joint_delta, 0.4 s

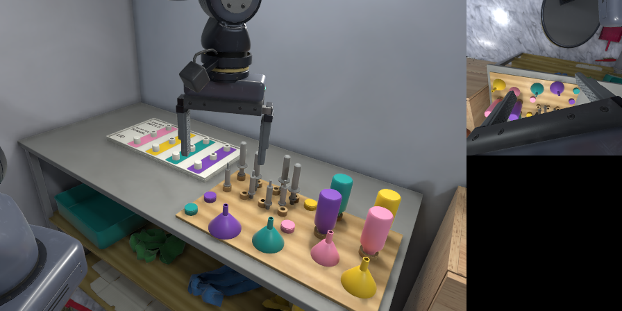R joints 66 14 95 0 71 -66, 212 -337 1090, 0 0 -100, 0 100 0, 110. Torso joints 535. Base. Camera -233 -411 1326, 87 11 -47, 15 -99 4

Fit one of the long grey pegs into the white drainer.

R501500500500500499500 B593511487
